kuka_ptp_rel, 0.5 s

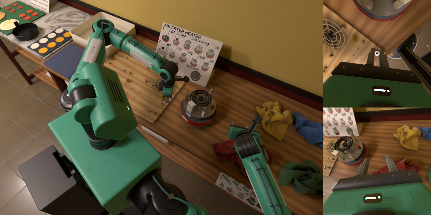R joints 69 69 -68 131 54 -51 39, 567 -216 1101, 69 42 -59, 52 -85 0, 52. L joints 101 43 -106 121 93 -79 31, 480 162 1009, 0 0 -100, -71 -70 0, 15. Torso joints 676. Base. Camera -10 -323 1887, 40 43 -81, 74 -67 1

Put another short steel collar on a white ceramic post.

R: PTP_REL {A1 0.06, A2 0.03, A3 0.04, A4 0.04, A5 0.08, A6 -0.05, A7 -0.01}
L: PTP_REL {A1 1.97, A2 -8.72, A3 5.25, A4 -16.18, A5 6.62, A6 -5.44, A7 -21.21}
L: GRIP(0.3)
